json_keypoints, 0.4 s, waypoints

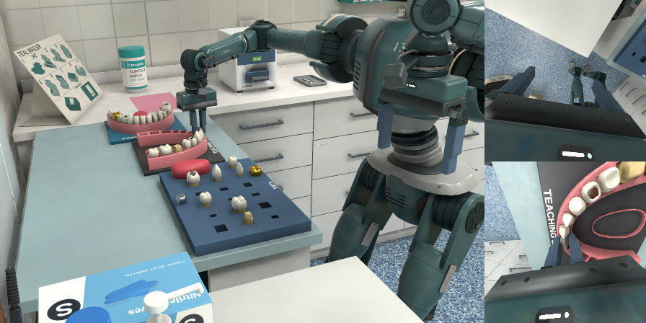R 379 -455 59, 1 0 -100, 100 -3 1, 15. L 391 329 251, 0 0 -100, 0 -100 0, 110. Base. Camera 953 765 530, -47 -79 -40, -85 52 -3
{"right": {"points": [377.9, -455.1, 179.3, 361.3, -454.1, 59.1, 396.7, -455.0, 59.4]}, "left": {"points": [390.8, 329.4, 371.1, 390.9, 264.2, 251.2, 390.7, 394.2, 251.0]}, "base": [0.0, 0.0, 0.000]}

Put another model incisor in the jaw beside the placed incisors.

{"right": {"points": [378.0, -455.1, 179.3, 356.3, -453.9, 59.1, 401.8, -455.2, 59.5]}, "left": {"points": [391.1, 329.0, 371.3, 391.2, 263.9, 251.3, 391.1, 393.9, 251.2]}}
